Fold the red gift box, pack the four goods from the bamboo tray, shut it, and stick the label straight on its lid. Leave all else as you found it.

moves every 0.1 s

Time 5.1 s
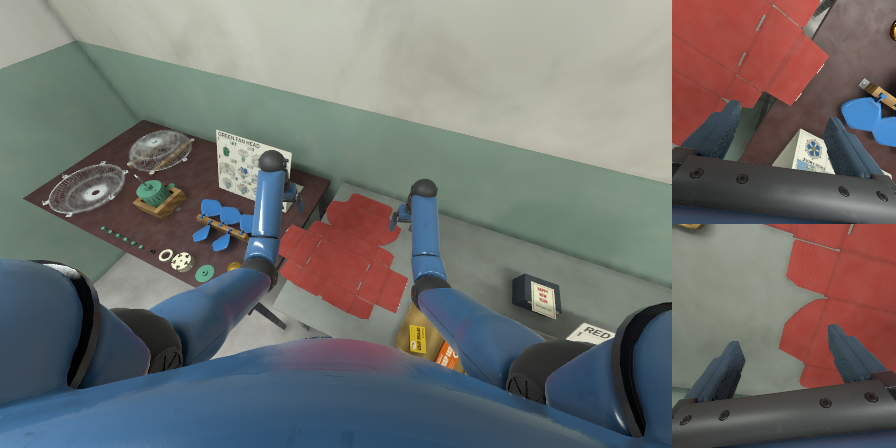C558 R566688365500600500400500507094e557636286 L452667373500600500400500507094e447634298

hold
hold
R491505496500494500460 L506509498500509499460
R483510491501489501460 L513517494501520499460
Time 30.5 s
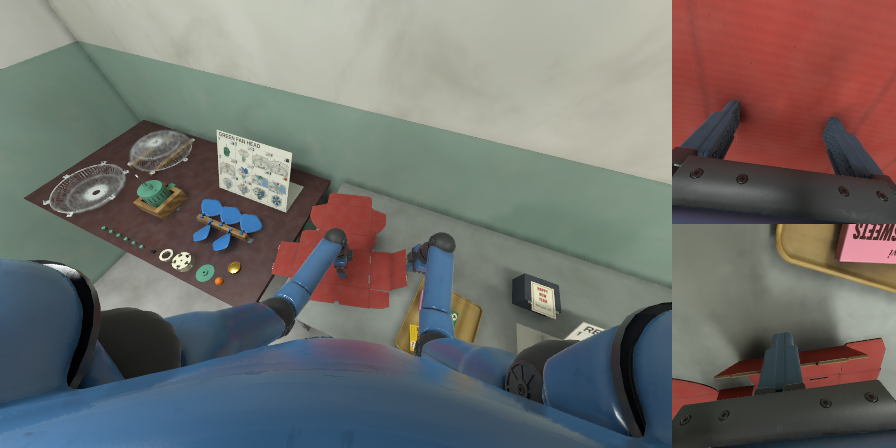C558 R568710333480598503487500401000e556648256 L507722341517599498513500599094e459644276

R464502506500500499500
R468505505499500497500
R479505504
R493503503
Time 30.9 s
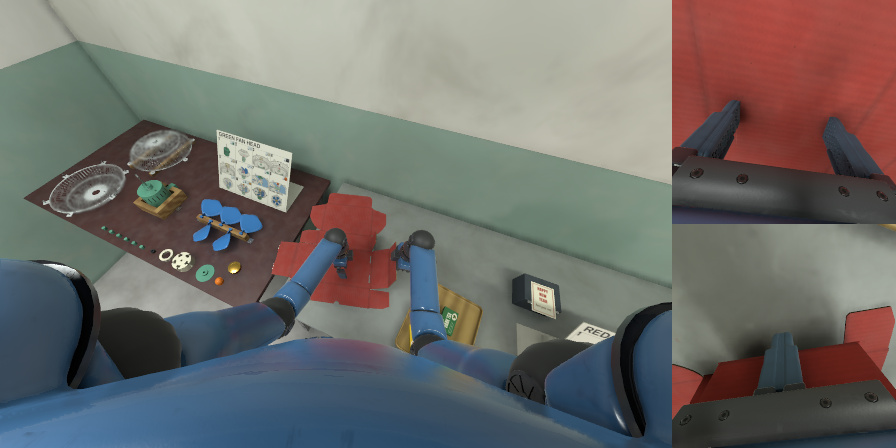C558 R555710334484599502487500401000e554648255 L507722341517598498513500599094e460644276

R514496500500500503500
R532488498500500504500
R538482497501500503500
R533482494
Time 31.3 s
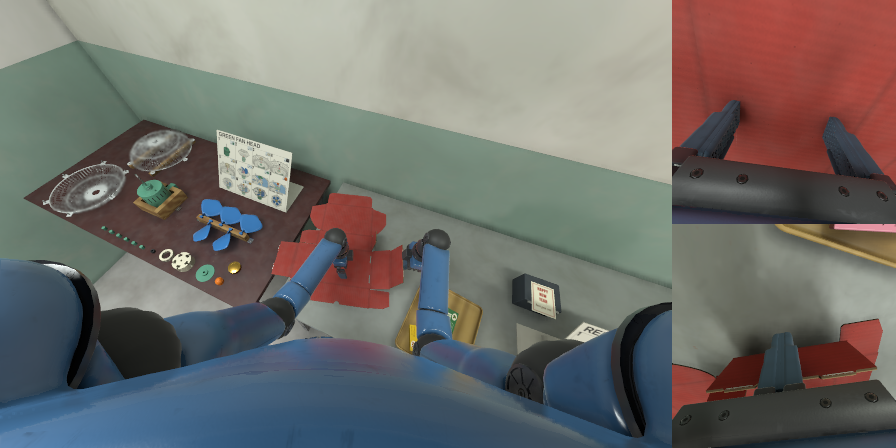C558 R566705333479598503487501401000e556648255 L507722341517598498513500599094e460644276

R514489478499500498500
R494497461498500496500
R482504453499500494500
R478509455499500493500
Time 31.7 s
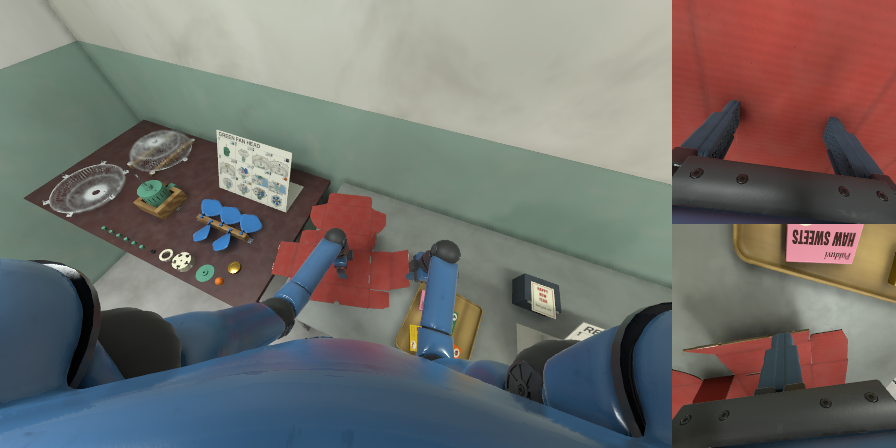C558 R566702318484599503487501401000e552649241 L507722341517599498513500599094e460644276

R477521463498500492500
R478531473498500491500
R485534486498500492500
R492533497499500494500
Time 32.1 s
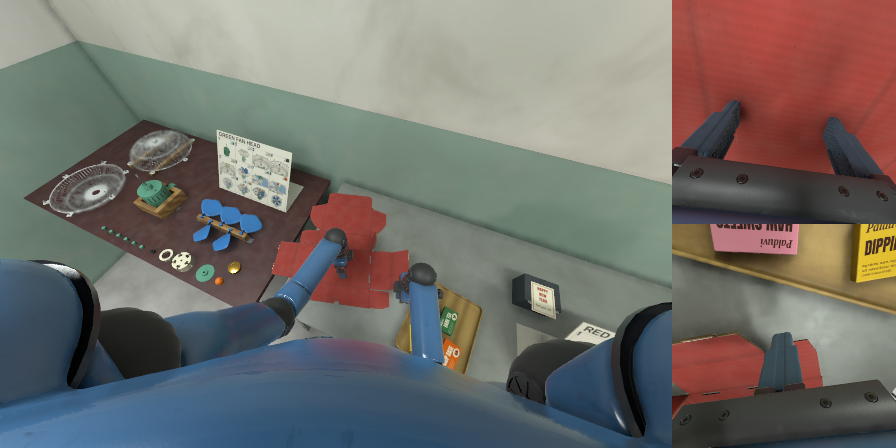C557 R557712305497600500486500401000e551648227 L507722341517598498513500599094e460644276

R496529502
R498525502
R499517502
R498511502
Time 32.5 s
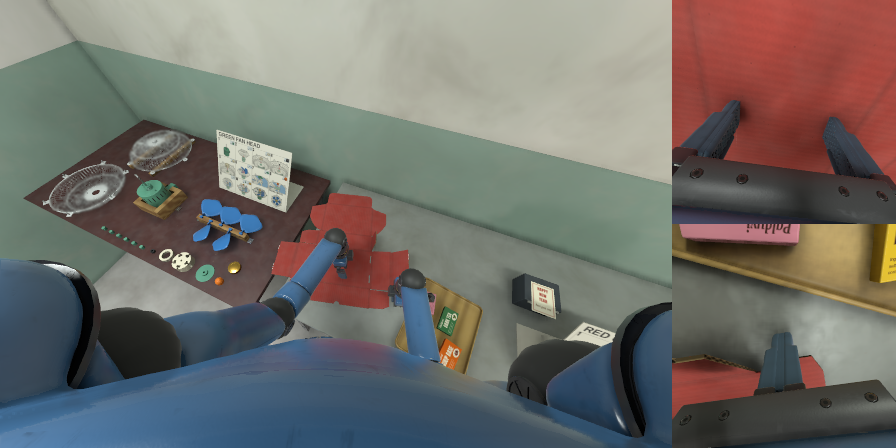C558 R556722305500600500487500401000e551648228 L507722341517598498513500599094e460644275

R495506502
R492504502
R493502502
R496500502
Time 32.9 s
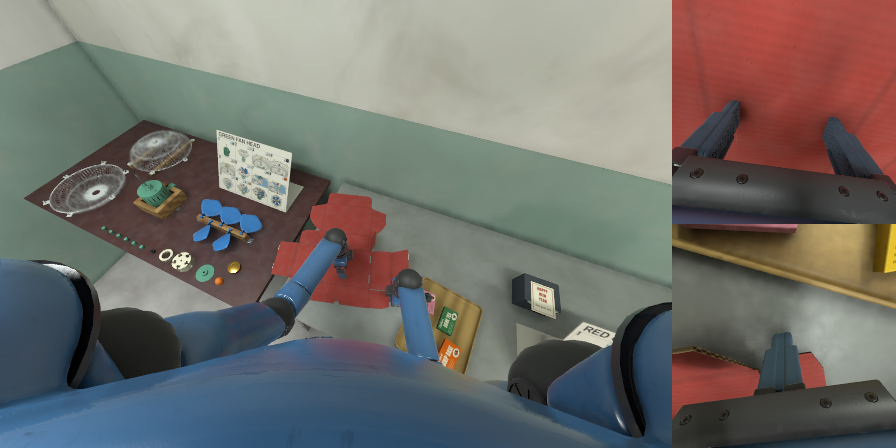C557 R553723306500600501487501401000e552648228 L507722341517599498513500599094e459644276

R501500502
R504503501
R504505501
R500505501
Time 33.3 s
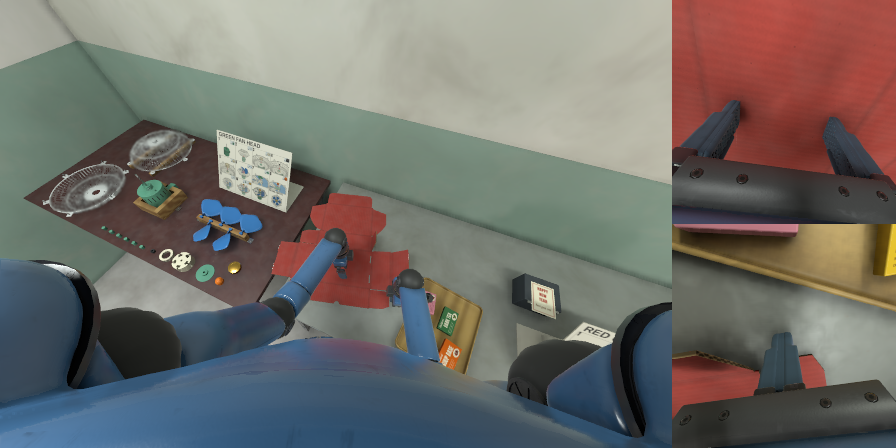C558 R555723306500600501486501401000e552648228 L507722341517598498513500599094e460644276

R497505502
R495504502499500500500
R495503502
R497501502
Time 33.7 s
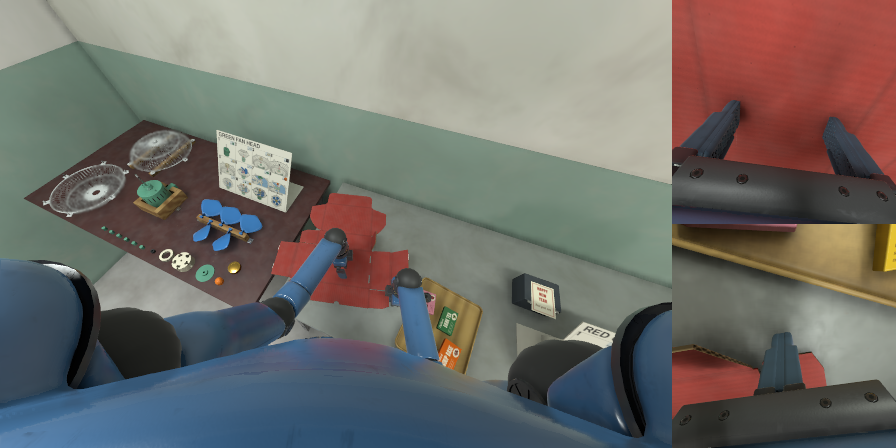C557 R553723306500600500486500401000e552648228 L507722341517599498513500599094e459644276

R497499502
R497497502
R497497502
R498497502
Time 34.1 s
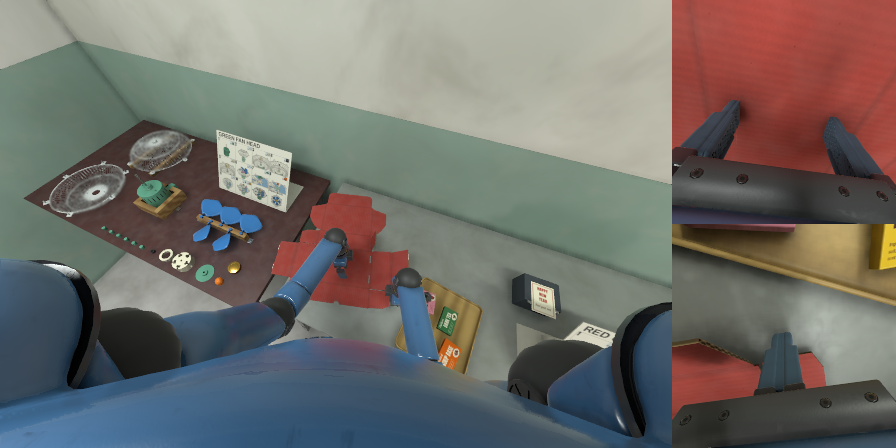C557 R553721306501600500486500401000e552648228 L507722341517599498513500599094e459644276

R498498502
hold
hold
R498502502
R498501502
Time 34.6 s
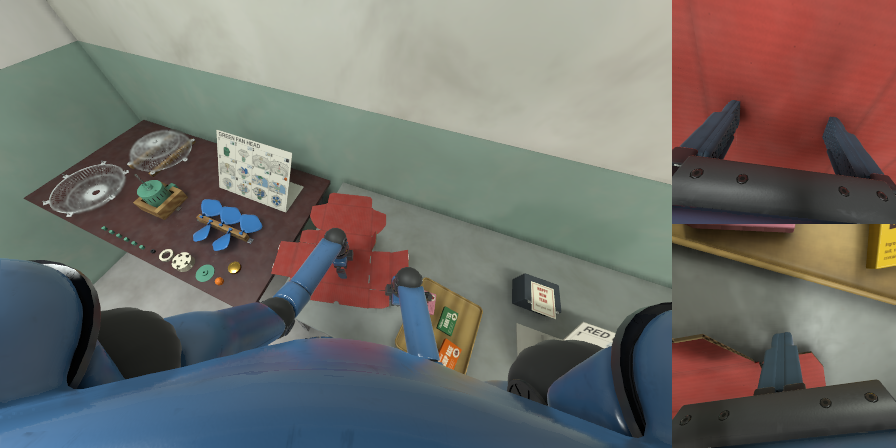C558 R553721306501600500486500401000e552648228 L507722341517599498513500599094e459644276

R497498502501500503500
R496495503501500506500
R494493503501500509500
R493491503501500510500
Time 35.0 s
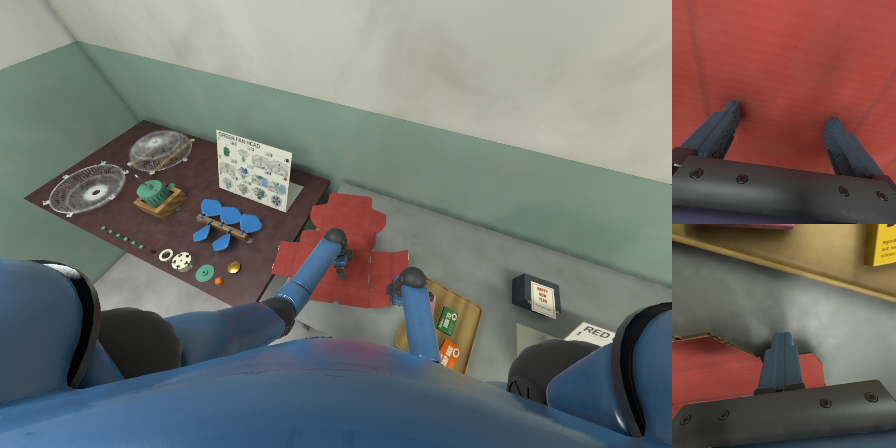C558 R552718306493600501486500401000e551648227 L507722341517599498513500599094e459644276

R490489503501500509500
R487488504501499508500
R485488504501499507500
R483490504500500505500
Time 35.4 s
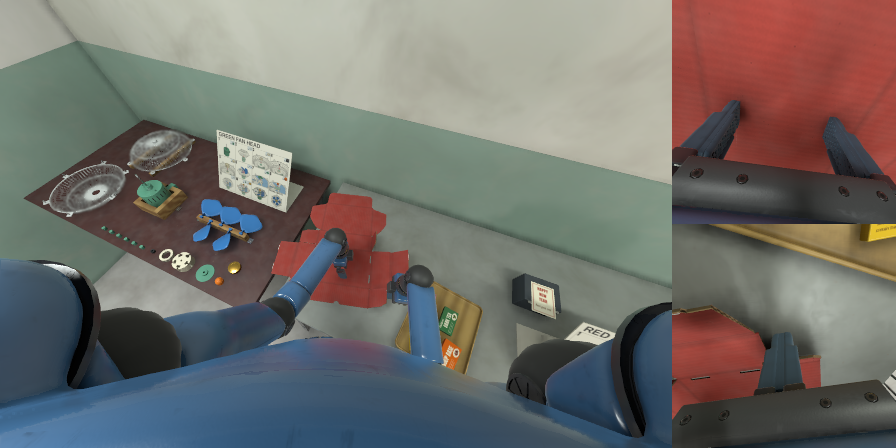C558 R548712306482598503487501401000e551648226 L507722341517599498513500599094e460643276

R475493505500500503500
R466497507
R462503507499500499500
R462508507499500496500
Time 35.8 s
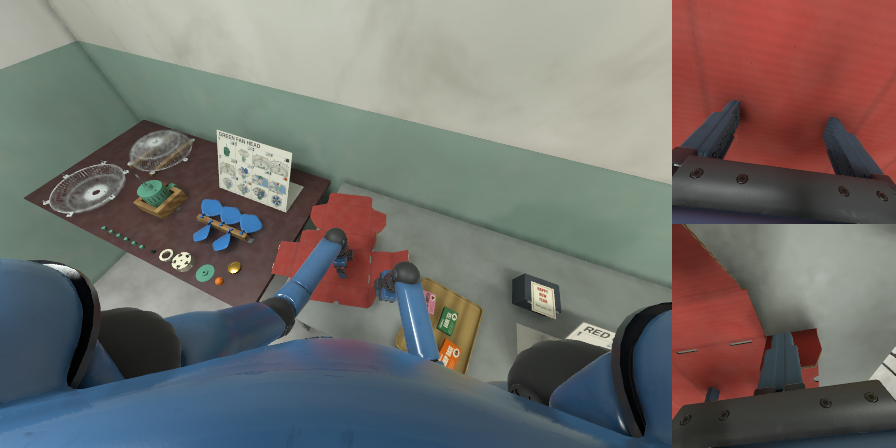C558 R536710308480598503486500401000e553648228 L507722341517599498513500599094e460643276

R467514506499500494500
R473518506499500493500
R480520504499500492500
R487520504499500492500
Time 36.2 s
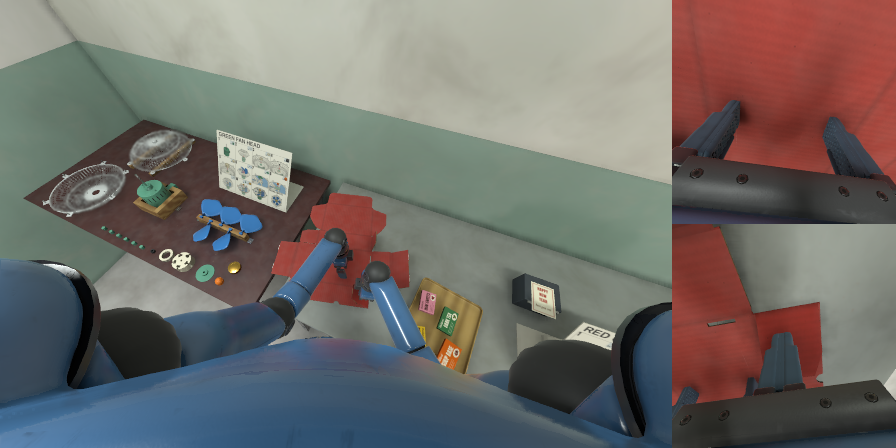C558 R523716310491600502486500401000e554649235 L507722341517599498513500599094e460644276

R493515503499500493500
R497509502499500495500
hold
R501501501500500501500
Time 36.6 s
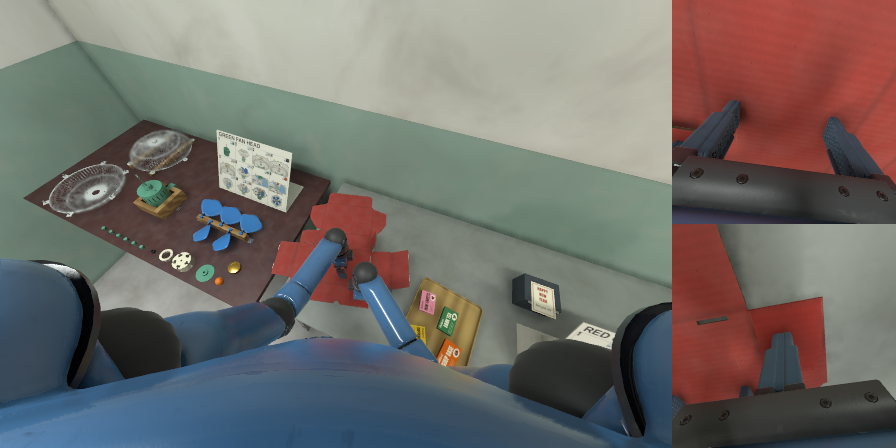C558 R520720310500600500486501401000e553649239 L507722341517599498513500599094e460643276

R506492500500500506500 L500505500
R513483500501500511500 L498498501500500500460
R523479498502500513500 L490493506500500501460
R532480495502500513500 L480488512501500502460
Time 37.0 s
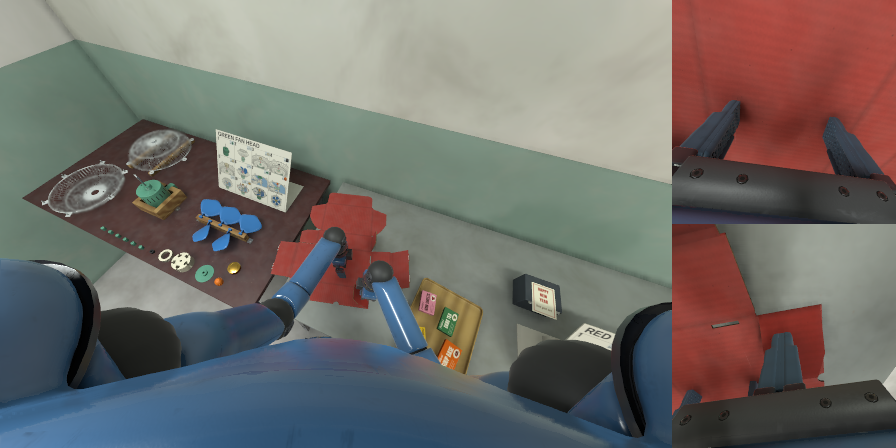C558 R525713309487599502486500401000e554648230 L505720341516599498513500599094e459644274

R538486494501500510500 L472486516501500503500
R538493498501500506500 L467486520501500504500
R528498522 L464489523500500504460
R515500547500500500540 L464492524500500503460
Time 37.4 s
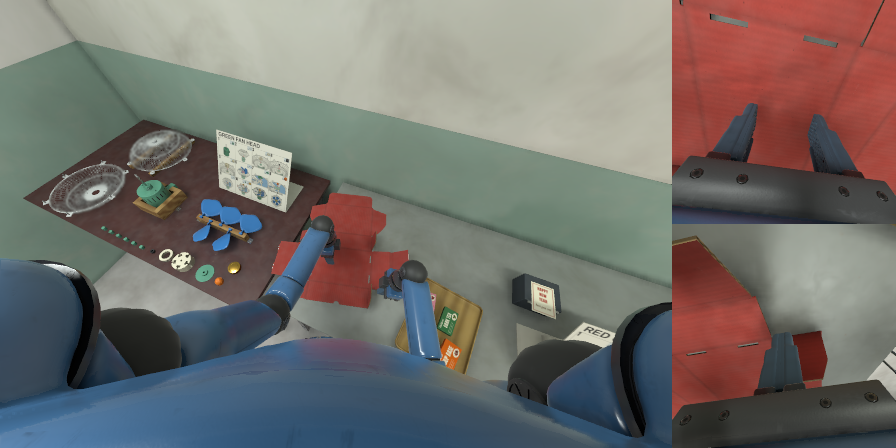C558 R540709312476597504486501401000e552648230 L491713351512599499513500599054e456643278

R501500559499500499540 L464497525500500503460
R489500556499500499540 L464500525500500503460
R469499539500500498540 L464500524500500502460
R452499522500500497540 L464500523501500502472
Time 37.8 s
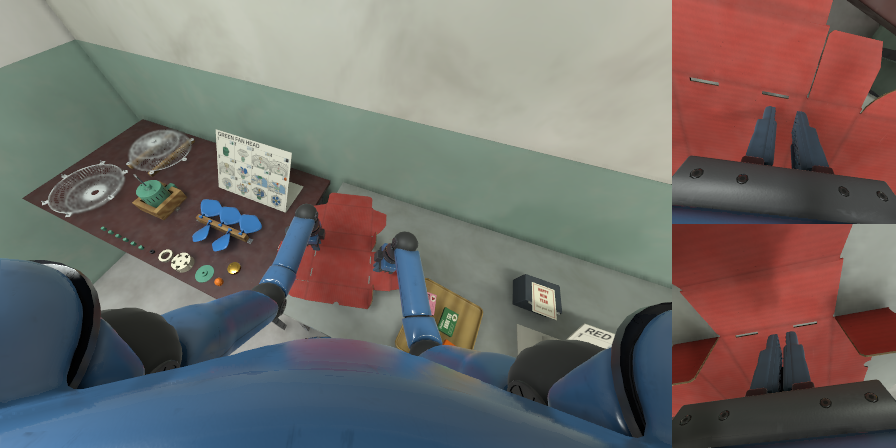C558 R535708333477597502486499401015e551648251 L475712360508600498513501599014e452641283

R443498512500500497540 L464501523501500503500
R441499509501500497540 L463504523501500503500
R442503510500500497540 L465507522501500503500
R446509510500500498536 L468510520501500504500
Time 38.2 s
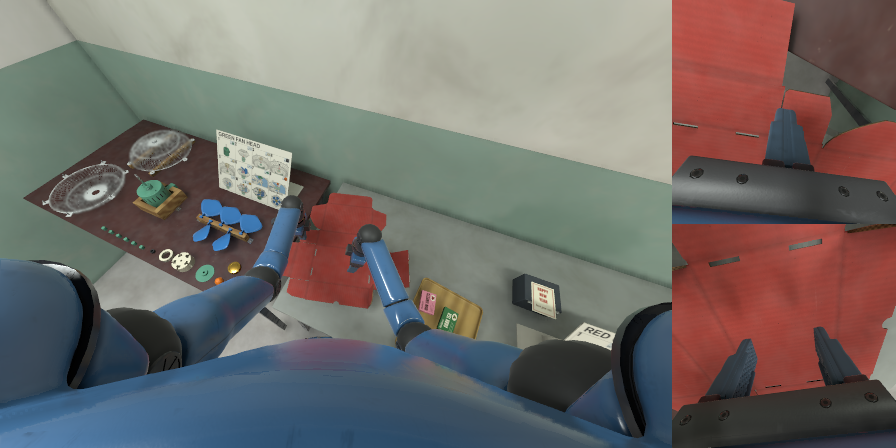C558 R513708339482598503487500401065e545646262 L461713370505600499513500599000e449636294

R464520508 L474510516501500504500
R483529505 L481510511500500503500
R496528502 L490514505
R500523499 L499519501501500501500
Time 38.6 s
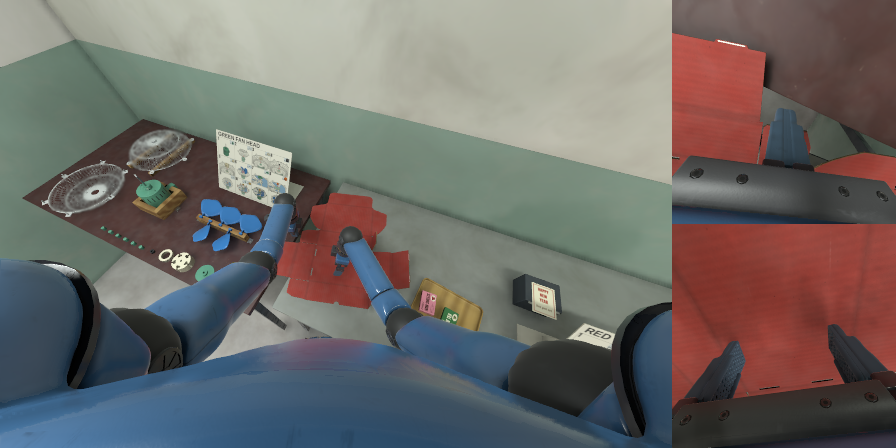C558 R500718341483599502487500401094e540644268 L451719376501600499514501599000e447631301

R501517499 L502518500
R500513500 L502512500
R500511500 L503506500
R500513500 L505505500
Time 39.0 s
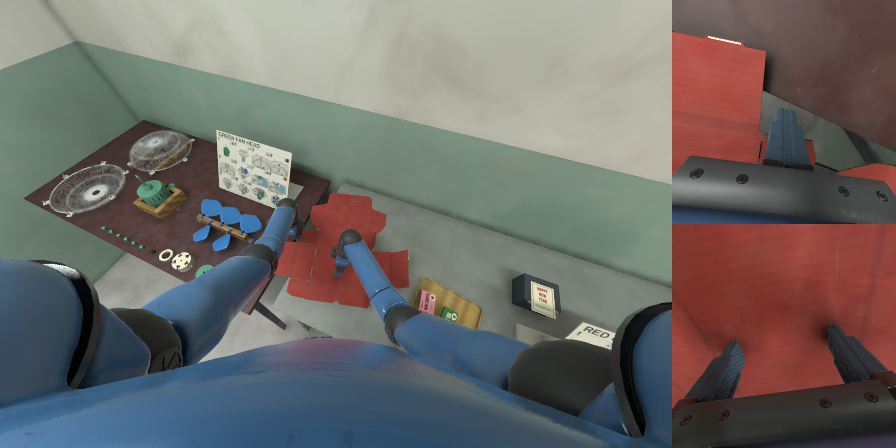C557 R500722343483598503486500401094e539643271 L452724376500600501513499599000e448629306

L506504501
L505502502
L504500502
L504497502
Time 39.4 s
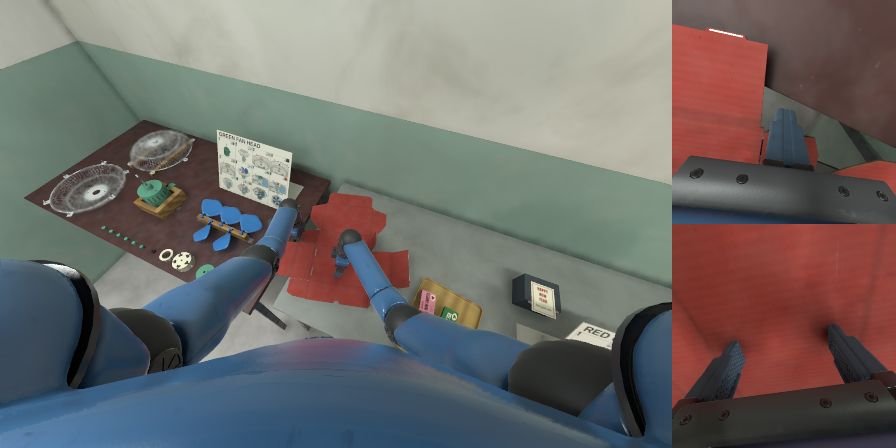C558 R500722343484599502486500401094e540643271 L453723376500600501513499599000e449629305

L504496502
L504497502
L504498502
L504498502
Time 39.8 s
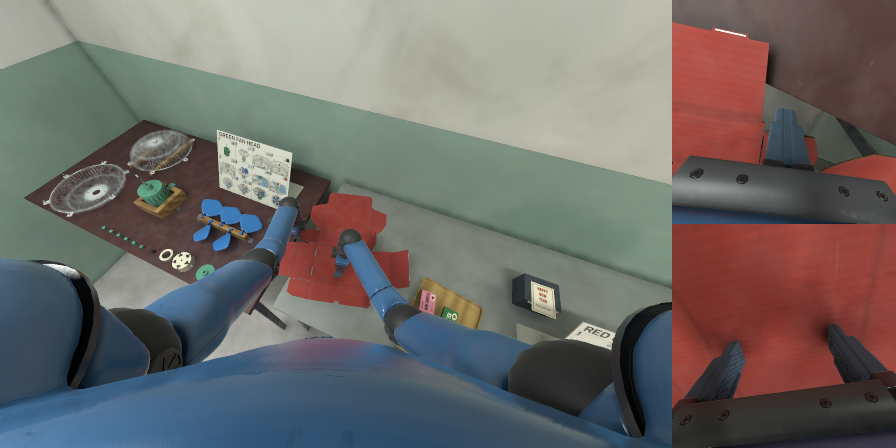C557 R500722343484599502486500401094e540643271 L454721376499600501513499599000e449631304

hold
hold
hold
L504499503499500496500
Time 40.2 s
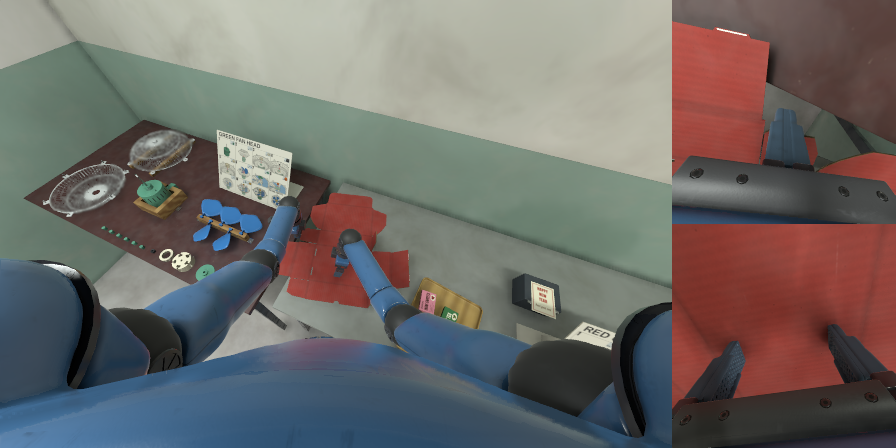C557 R500722343484599502486500401094e540643271 L454720376499600501513499599000e449631303

L505495504499500493500
R500513499 L507493504499500491500
L508492502498500490500
R500513499 L510491500498500491500
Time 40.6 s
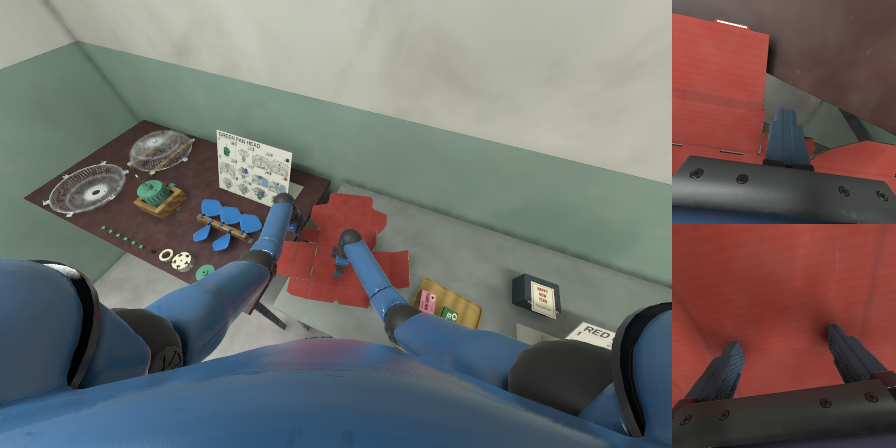C558 R500722343483599503486500401094e540643271 L455716377510599499513500599000e447631303

L512489500499500492500
L515489499499500493500
L518490499499500495500
L526494498499500497500
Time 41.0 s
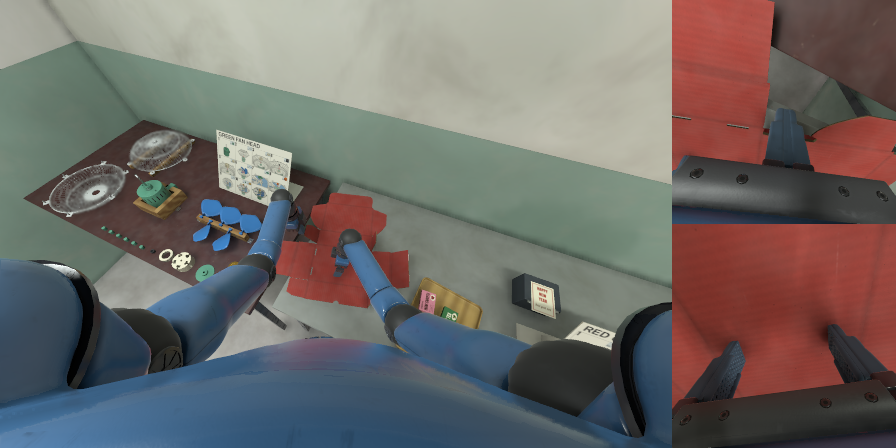C557 R500722343483599503486500401094e539643271 L461710376520598498513499599000e446633300

L534498497
L537504497500500502500
L537509497500500504500
L534515497500500506500
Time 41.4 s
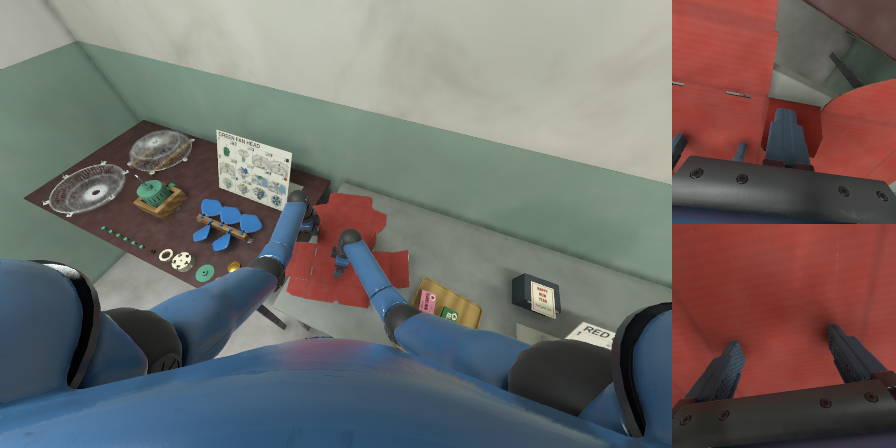C557 R500722343483599503486500401094e539643271 L477711373518598498514500599000e453633299

L528519499501500508500
L520521499501500509500
L513520500501500508500
L507516501501500506500
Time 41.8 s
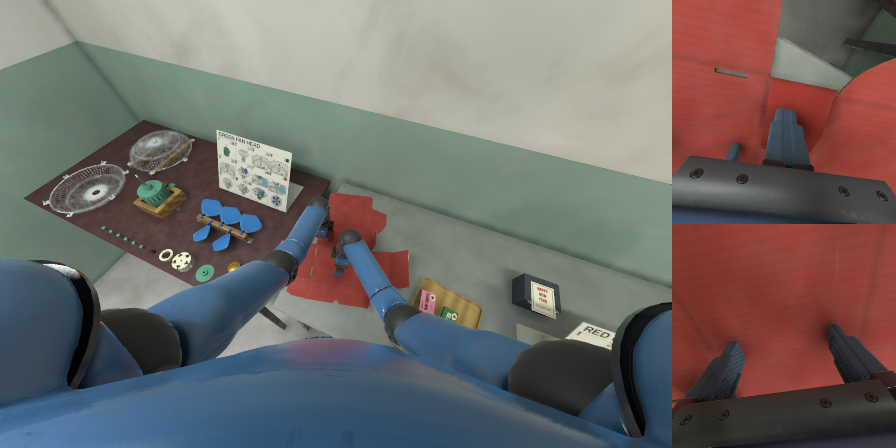C558 R500722343483599503486500401094e539643271 L486718372505600500514500599000e461629303

L503510502501500505500
hold
L499501502500500500500
L494492503499500494500
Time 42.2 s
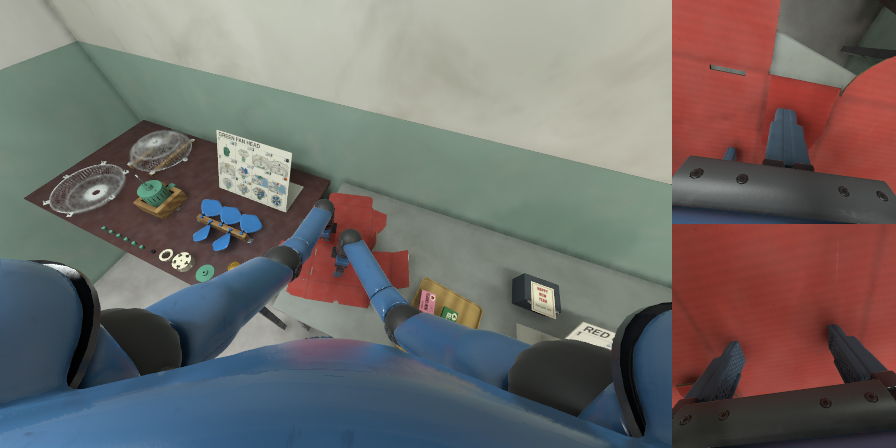C558 R500722343483599503486500401094e539643271 L487720372500600501514499599000e463628304

L487483503498500489500
L477480505497500487500
L467483506497500487500
L461488507498500490500
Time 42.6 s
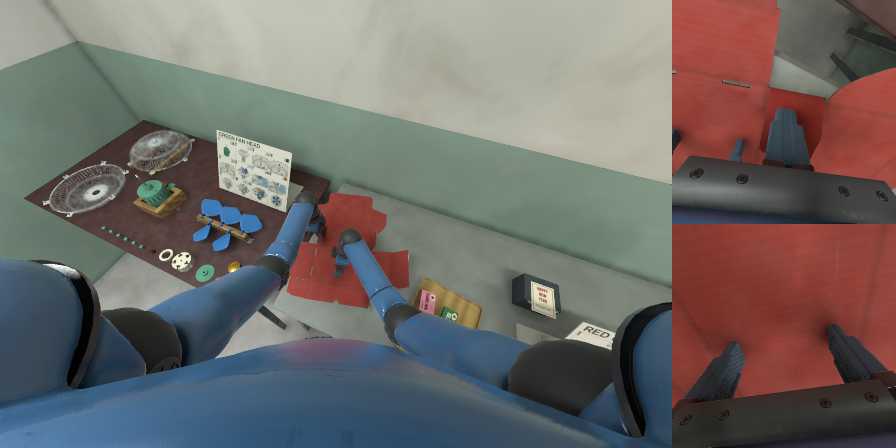C557 R500722343483599503486500401094e539643271 L478711374518598498513500599000e453633300

L457495505499500494500
L452500497500501500500
L447504485500500505500
L446507478500500507500
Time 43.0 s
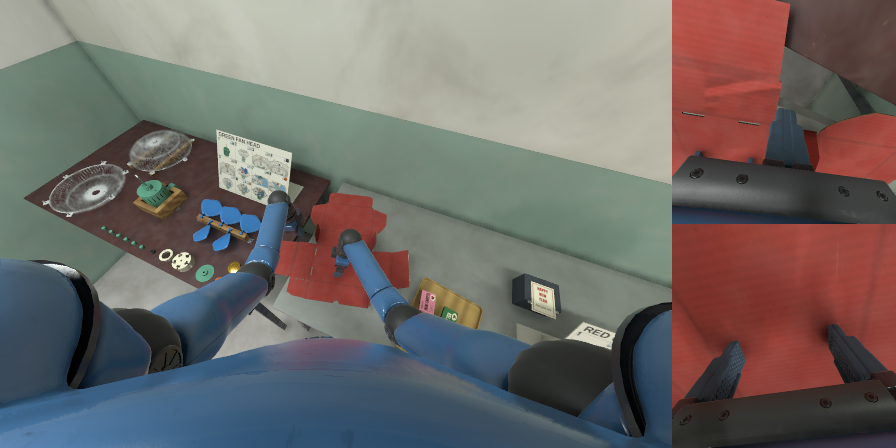C558 R500722343483599503486500401094e539643271 L456709371520598498514500599000e444637294

L446510476501500508500
L449514473501500509500
L453517471501500510500
L461517474501500510500
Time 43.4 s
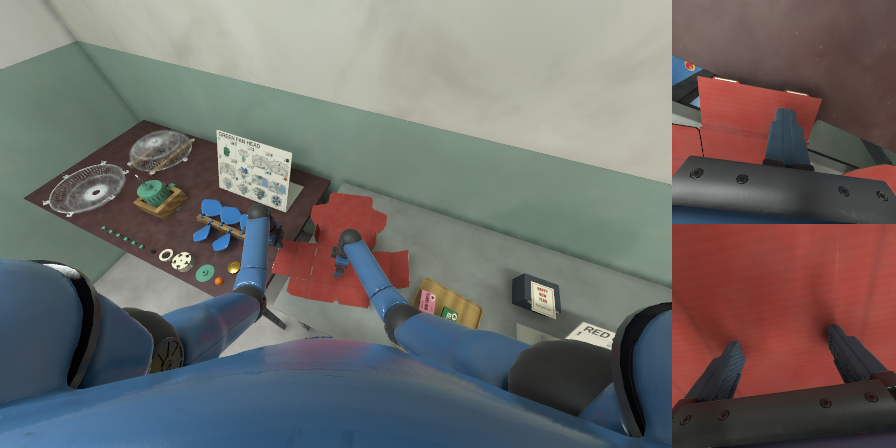C557 R500722343483599503486500401094e539643271 L437712360510600499514499599000e440643281

L471516480500500508500
L485519490
L496522498500500502500
L500519501
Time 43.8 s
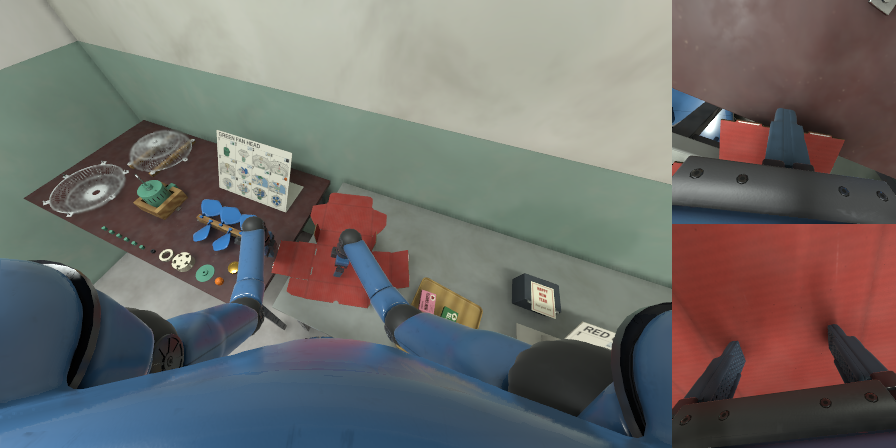C557 R500722343483599503486500401094e539643271 L426721352500600500514500599000e440645276

L502514502
L503508502
L505504501
L506503501
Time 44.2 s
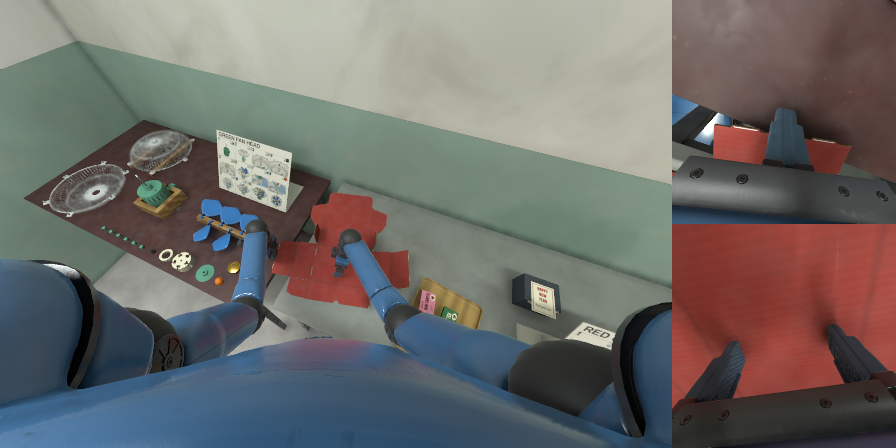C558 R500722343483599503486500401094e539643271 L428724352500600500514500599000e440644276

L505502501
L504500501
L504498501
L504497501
